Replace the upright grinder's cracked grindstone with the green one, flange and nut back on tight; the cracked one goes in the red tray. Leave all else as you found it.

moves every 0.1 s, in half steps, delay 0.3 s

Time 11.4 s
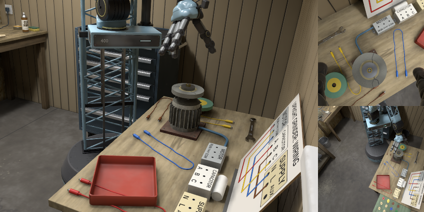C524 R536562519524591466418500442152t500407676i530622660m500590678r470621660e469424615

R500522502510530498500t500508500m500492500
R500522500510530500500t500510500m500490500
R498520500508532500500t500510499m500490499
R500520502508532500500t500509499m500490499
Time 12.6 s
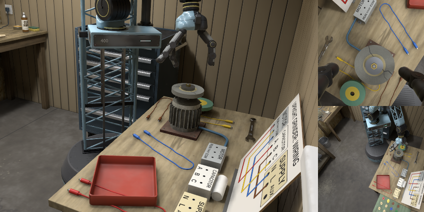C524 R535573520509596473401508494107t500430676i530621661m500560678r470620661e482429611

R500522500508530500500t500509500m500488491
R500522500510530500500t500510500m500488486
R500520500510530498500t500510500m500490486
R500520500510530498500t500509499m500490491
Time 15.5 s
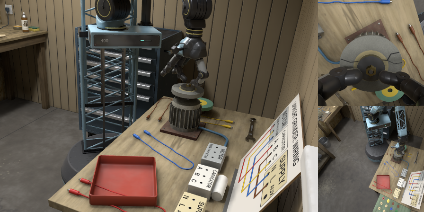C524 R535595521501600500439500579026t500474658i530620661m500523660r470620661e506444598

R500512502
R500500500
hold
hold
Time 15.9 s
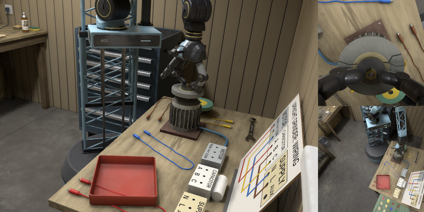C524 R535598521501600500439500579026t500474658i530620661m500523660r470620661e507445598

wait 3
R496498502m500501501
R496498504500502502500t500502501m500499501
R496498504t500505500m500495500
Rt500505500
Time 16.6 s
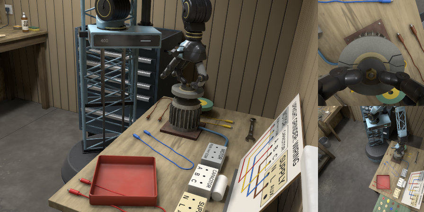C524 R535598521501600500439500579026t500474657i530620661m500523660r470620661e507445598

R500498500500498500500t500504500m500495500
Rt500503500m500495500
R500500500t500498500m500498500
Rt500500499i500504497m500497498r500504497
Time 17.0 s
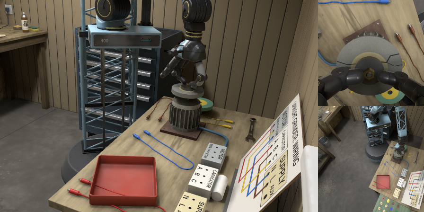C524 R534597522500600500439500580019t500477658i530620661m500520660r470620661e508445598

Rt500501499i500501499m500498498r500501499
R498500500500498500500t500504499i500499501m500495498r500499500
Rt500504498i500496503r500496503
R500500500500492500500t500503499i500495504r500494505
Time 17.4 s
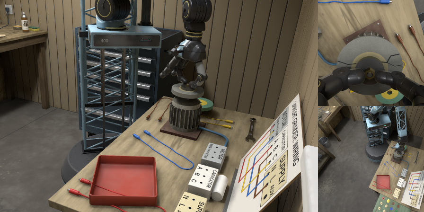C524 R534597521500600500439500579015t500478658i530620661m500516660r470620661e508445598

R500500500500458500500t500503499i500497502r500493505
R498500500500420500500i500497502r500495504
R498500500500396500500i500497502r500498501
R500502500502392500500i500496503r500499501
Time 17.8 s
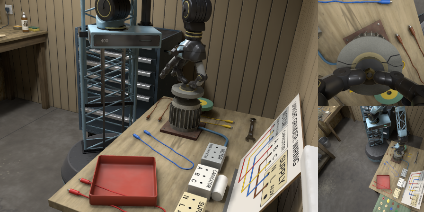C524 R534597521500600500437500577011t500479657i530618663m500514659r470618663e507445598

R500502500502392500500
R500502500502394500500
R500502500500394500500
R500502500500394500500m500496498r500500499
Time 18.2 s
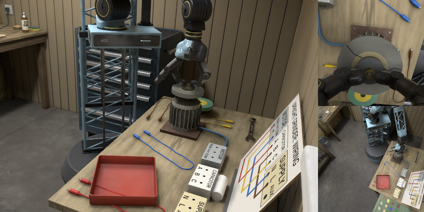C524 R534597521500600500403500524011t500480657i530614665m500514659r470613666e501443594

R502502502502392500500
R502502502502392500500
R502502502502394500500e458500468
R502502502502394500500m500495498r500500501
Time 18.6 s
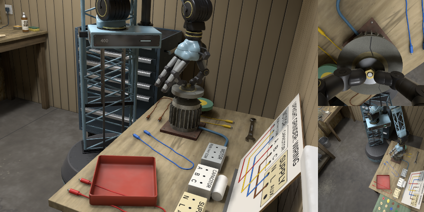C524 R534597521499600499413499452011t500480657i530612667m500515659r470612667e493442588

R502502502502394500500i500499500m500494498r500499501
R502502504502394500500i500499501r500498502
R502502504502394500500i500498501r500497502
R502504504502392500500m500493497
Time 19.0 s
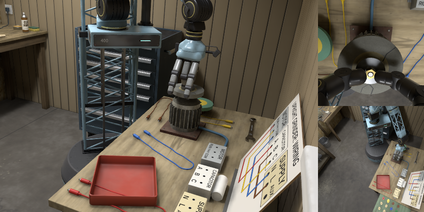C524 R534597521499600500470499405011t500481657i530612667m500515659r470613666e486443582

R500504504502392500500t500501500
R500502504502394500500
R500502504502394500500i500501499m500494498r500501499
R500504504502394500500i500502499e456514466
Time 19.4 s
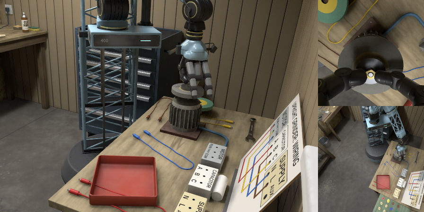C524 R534597521499600500543500410011t500481657i530610668m500516659r470610668e478443577

R500504504502394500500
R498504504502394500500r500501499
R498504504502392500500
R498504504502392500500t500501500
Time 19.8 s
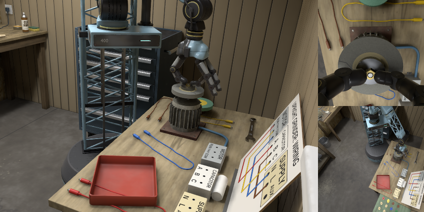C524 R535597521499600500593500464010t500481657i530610668m500515659r470611668e471445571

R498504502500394500500
R498506502500396500500
R500506502502398500500e456530462
R500506502502398500500
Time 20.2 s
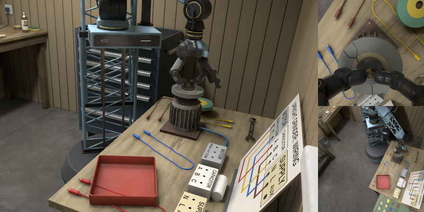C524 R535596521500600500592500538010t500481657i530612667m500514659r470611667e462449565

R500506502502398500500
R500506502502398500500
R500506500502398500500
R500506500502398500500e460540462
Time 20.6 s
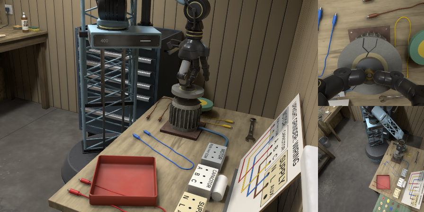C524 R534596521500600500544500590010t500480657i530612667m500514659r470611667e454454558

R502506502500400500500
R502506502500406500500m500497499
R502506502500438500500t500501500m500499499e478532474
R502506502502472500500t500499500m500501500
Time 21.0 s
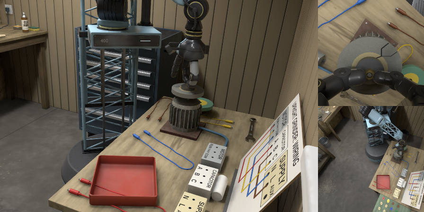C524 R534596521500600500473500596010t500480657i530612667m500514659r470611667e445460552

hold
Rt500498500m500501500
Rt500498500m500501500
Rt500497500m500503500
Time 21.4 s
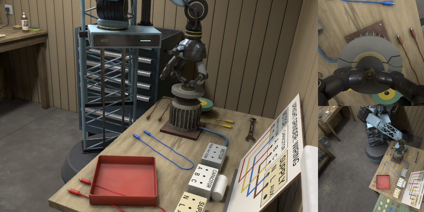C524 R534596521500600500433500574011t500480657i530612667m500514658r470611667e440466547

Rt500494501i500504497m500508501r500504498
Ri500508494r500508494
Rt500497500i500510492m500505501r500509493
R500500500500514500500t500501500i500508493r500508494
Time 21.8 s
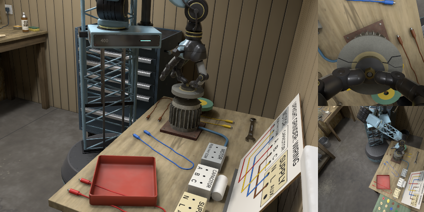C524 R534597521500600500433500574015t500478657i530612667m500516658r470611667e440466547

R500500500500536500500t500501500i500506495r500506495
R500500500500554500500
R500498502500560500500
R500498500498568500500r500501499
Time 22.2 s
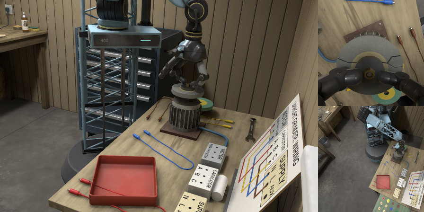C524 R534597521500600500435500576025t500474657i530621660m500522660r470621660e441466547

R500498500498582502500
R502500500500594500500
R502500500500600500500
R500500500500602500500e536474530
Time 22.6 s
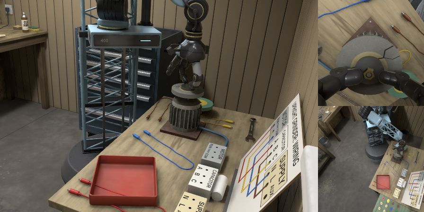C524 R534597521500600500472500596025t500474658i530624657m500522660r470624657e445461551

R500498500500602500500
R500498500500602500500
R500498498498602500500
R500498500498602500500
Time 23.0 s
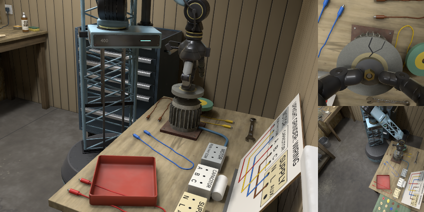C524 R535597521500600500539500592025t500474658i530624657m500522660r470624657e453454557

R500500500500604500500
R498500500500606500500
R500500498500606500500
R500498500498606500500e536486528
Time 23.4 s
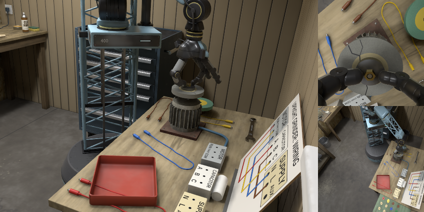C524 R535597521500600500590500543025t500474658i530624657m500522660r470624657e462449564

R500498500498606500500
R498500500500608500500
R498498500500608500500
R498500500500606500500
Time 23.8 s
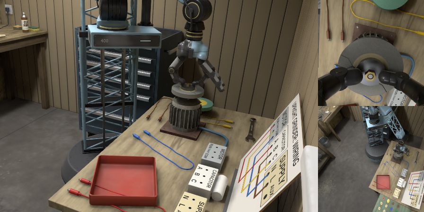C524 R535597521500600500595500470025t500474658i530624657m500522660r470624657e470446570

R498500500498606500500
R500500500498606500500
R500498500498608500500
R498498500500608500500
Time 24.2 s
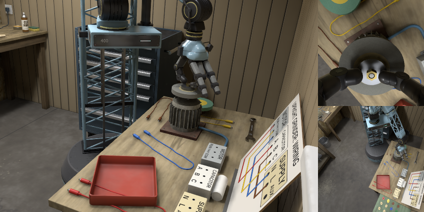C524 R534597521500600500548500412025t500474658i530624657m500522660r470624657e477444576

R498500500500608500500
R500500500500606500500
R500500502498606500500
R498500502498606502500e534500526
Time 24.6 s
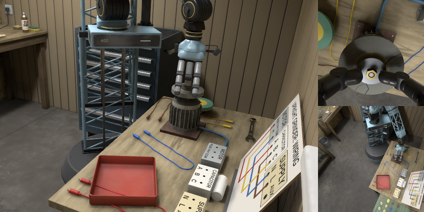C524 R534597521500600500474500403025t500474658i530624657m500522660r470624657e485443582

R498500502500608502500
R500500500500608500500
R500500500498606500500
R500500502498606500500
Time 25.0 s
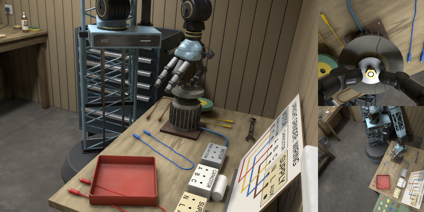C524 R534597521500600500415500448025t500474658i530624657m500522660r470624657e492442588

R500500502500606500500
R500500500500608500500
R500498500500594502500t500503500m500498500
R500498500498556502500t500505500m500496500
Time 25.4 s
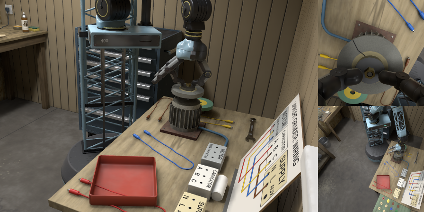C524 R534597521500600500402500521025t500474658i530624657m500522660r470624657e500443593

R500500500
R500502500500500500500t500504500m500496500
Rt500503500m500496500
Rt500498500m500496500
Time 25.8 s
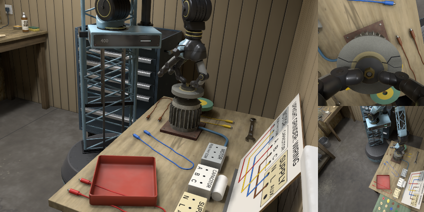C524 R534597521500600500433500574021t500476658i530624657m500521660r470624657e507445598

R498500500500498500500t500499500m500499500
Rt500501499i500496503m500498499r500496503
R500500500500486500500i500493506r500494505
R500500502500448500500t500504499i500492506m500496499r500493506
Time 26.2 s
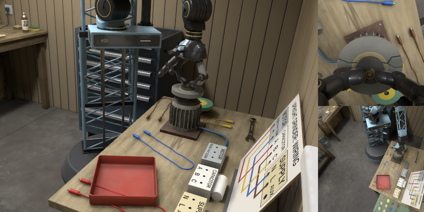C524 R534597521500600500433500574014t500479658i530624657m500516660r470624657e507445598

R500500500500412500500i500492506r500494505
R498500500500394500500i500493505m500497499r500493505
R498500500502392500500i500494504r500493505
R498500500502392500500r500494504e456494466
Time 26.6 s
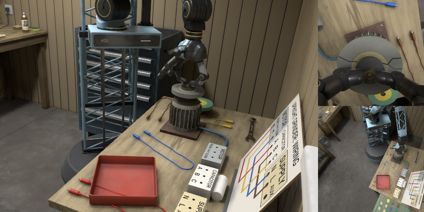C524 R534597521500600500423500564012t500479657i530618662m500515659r470619661e505444597

R500502498502392500500i500497502
R500502500500392500500m500496498
R500502500500394500500
R500502500502394500500
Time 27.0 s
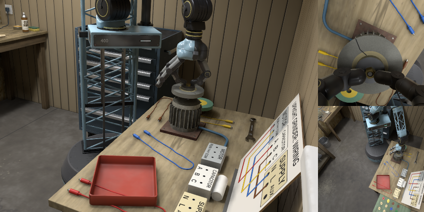C524 R534597521499600500400499494012t500480658i530611667m500515659r470611667e497443591

R502502500502394500500t500503499i500498501m500494498r500498501
R502502500502392500500i500496502m500493497r500496503
R502502502502392498500t500504499i500495503r500494503
R502502502502392500500i500494503m500492496r500494504
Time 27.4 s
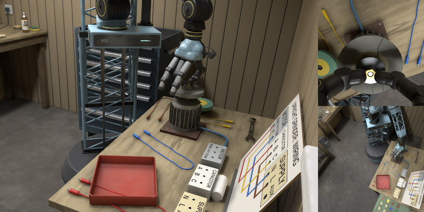C524 R534597521499600500432499427012t500480657i530609668m500516659r470610668e490442586

R502502502502394500500i500494504m500491496r500494503e458506468
R502502504502394500500t500504498i500494504r500494503
R500502504502394500500i500494503r500494503
R502502504502392500500i500495503r500495503
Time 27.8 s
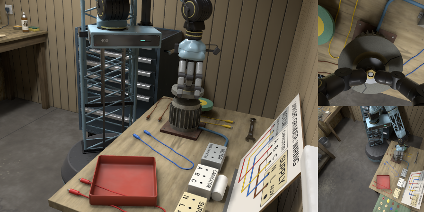C524 R534596521500600500501500400011t500481657i530605671m500516660r470604671e483443581

R502504504502392500500
R500504504502392500500t500502499i500498501m500492496
R500504504500394500500i500500499r500500499
R500504504500394500500
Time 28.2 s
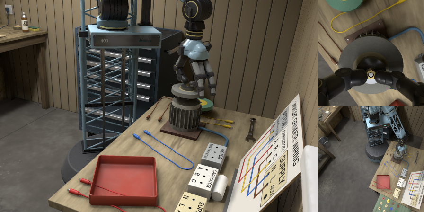C524 R535596521499600500569500428010t500482657i530597675m500516660r470598675e475444575

R500504504502394500500t500501500i500505497m500494497r500504498e456520464
R500504504502394500500i500506497r500506497
R500506502502396500500
R500504502502398500500t500502500i500504498m500495498r500504498
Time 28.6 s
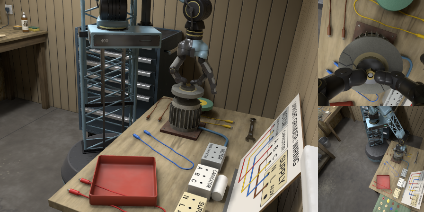C524 R535596521500600499600500495010t500481657i530596675m500515659r470596675e467446569

R500506502502398500500
R500506502502398500500
R500506502500398500500e458532462
R500506502500398500500
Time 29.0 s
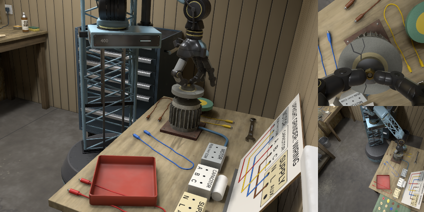C524 R535596521500600500577500564010t500480657i530602672m500514659r470602673e458451562

R500506502502400500500i500503499m500497499r500502499
R500506502502400502500i500504498r500504498
R502506502502402502500
R502506502502402500500i500503498r500503498
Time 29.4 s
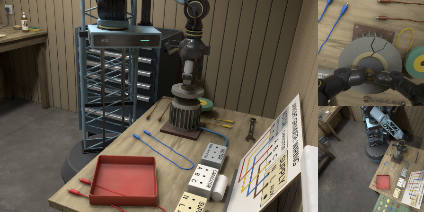C524 R534596521500600499515501599010t500480657i530603672m500514659r470603672e450456556

R502506502502422500500t500501500i500501500m500498499r500501500e470538470
R500506502500458500500t500499500i500499501m500499500r500498501
Rm500501500
hold
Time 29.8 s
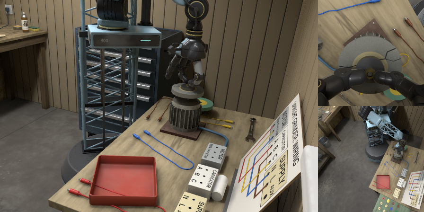C524 R534596521500600500448500586010t500481657i530607670m500514659r470607670e443463549

R502506502502502500500t500498500m500502500
R500504502t500498500
Rt500494500i500501499m500506500r500502499
Rt500493501i500509494m500507501r500510493
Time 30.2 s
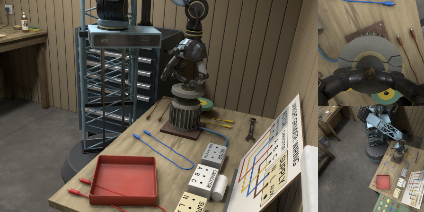C524 R534596521500600499433500574012t500480657i530607671m500515659r470605671e440465547

Rt500495501i500513490r500514490
Rt500499501i500514490r500514490
R500500500500514500500t500501500i500510492r500509493
R500500500500538500500i500506495r500507495
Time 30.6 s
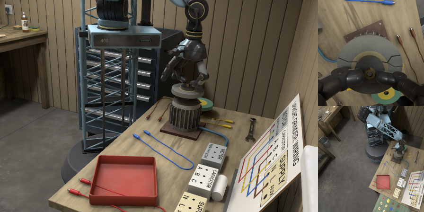C524 R534596521500600500433500574021t500475657i530608669m500520659r470608670e440466547

R500500500500554500500i500502498
R500498500500560500500i500504496
R500500500500570500500
R500498500498584500500
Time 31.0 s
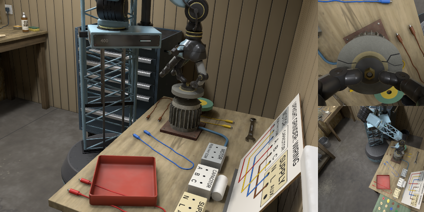C524 R534597521500600500442500582025t500474658i530622660m500523660r470622659e442465548

R502500502498596500500e536468530
R500498502500600500500
R500500500500602500500
R500498498500602500500
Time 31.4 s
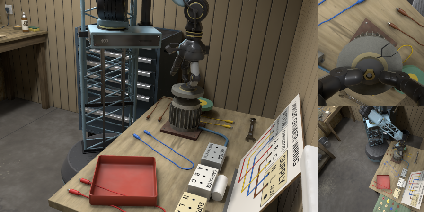C524 R534597521500600500488500599025t500474658i530621660m500523660r470624657e447459553

R502498500500602500500
R500500500500602500500
R498500498498602500500
R500498500498604500500
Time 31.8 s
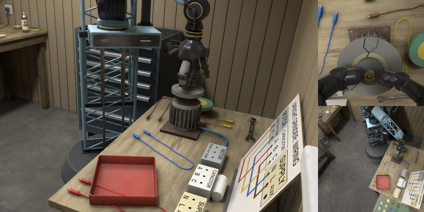C524 R535597521500600500556500583025t500474658i530621660m500523660r470624657e455453559

R500498500500606500500
R500498498500606500500e536486526
R498500498500606500500
R498500500500608500500
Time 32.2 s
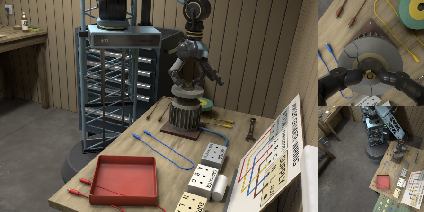C524 R535597521500600500597500524025t500474658i530621660m500523660r470624657e464448566

R500500500498608500500
R500498500498608500500
R498498500500606500500
R498498500500606500500
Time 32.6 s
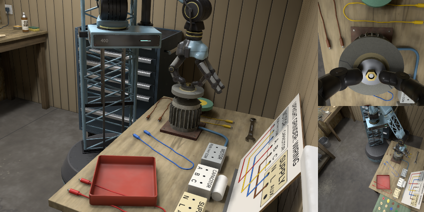C524 R534597521500600500587500450025t500474658i530621660m500523660r470624657e471445572

R500500500498606500500
R500500500498608500500
R498500500500608500500e532498524
R498500500500608500500
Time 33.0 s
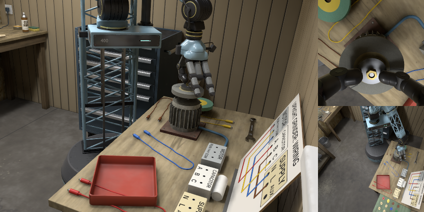C524 R534597521500600500529500404025t500474658i530621660m500523660r470624657e479443578

R498500502500606500500
R500498502498606500500
R500500500498606502500
R500500500500608502500
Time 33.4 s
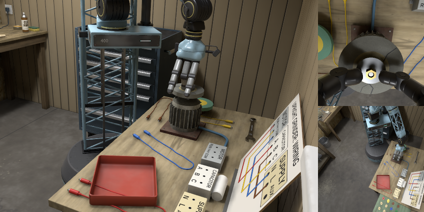C524 R534597521500600500454500411025t500474658i530621660m500523660r470624657e486442583

R500500502500608500500
R498500502498608500500
R498500502498606500500e534504524
R502500500500606500500
